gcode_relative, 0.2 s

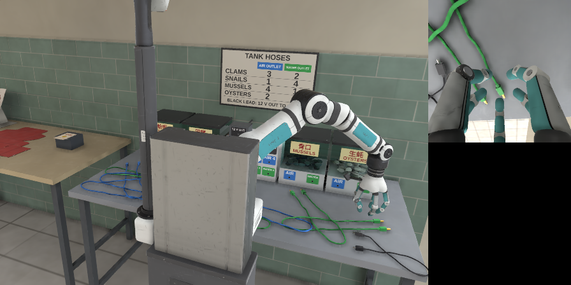R 515 -467 57, 0 0 -100, 54 -84 0, 53, tips 0 -34 147, 32 -11 147, 20 28 147, -20 28 147, -32 -11 147. Base. Camera -824 -307 751, 88 34 -34, 37 -93 2

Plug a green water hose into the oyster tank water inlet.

G91 G1 X-5.0 Y-9.9 Z-10.1 A-0.2 B-0.4 C1.4 S43.6
M100 (thumb) 0.0 4.1 0.0
M100 (index) -4.1 2.0 0.0
M100 (middle) -2.7 -4.0 -0.1
M100 (ring) 3.1 -4.3 -0.4
M100 (little) 4.1 1.1 0.0
